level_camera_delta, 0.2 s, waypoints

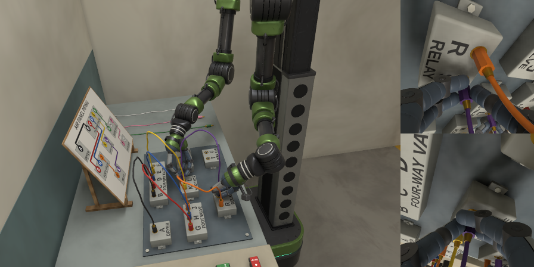R -116 754 899, 11 85 -51, 78 24 58, 0, tips 0 -11 144, 12 -3 142, -12 16 146. L 27 755 789, -43 85 31, -85 -27 -46, 6, tips 0 12 144, 12 -7 144, -12 -15 147. Base. Camera 822, -3 54 84, 100 6 0

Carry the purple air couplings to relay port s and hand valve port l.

R503488497504503500509t500495500i500510501m500505500 L499486504501494495515t500509503i500490502m500499501 B500500500
